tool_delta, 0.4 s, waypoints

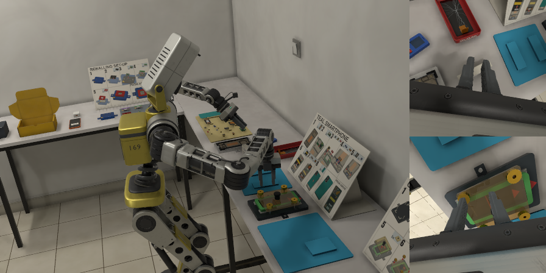R 160 963 1583, 1 100 0, 100 -1 2, 38. L 100 887 2001, 66 70 -27, -38 0 -93, 14. Base. Camera 1835, -4 42 91, 99 10 0

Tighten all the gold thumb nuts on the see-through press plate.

R493469530501500599500 L500500500500500500500 B500500500
